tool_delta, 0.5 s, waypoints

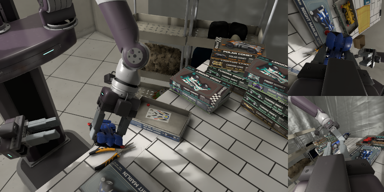R -236 467 402, 97 -18 14, 17 16 -97, 27. L -105 499 402, -38 81 -45, -85 -49 -18, 58. Camera 670, -1 67 74, 100 1 0

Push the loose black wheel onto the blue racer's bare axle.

R510502459500500500500 L473465497511478535490
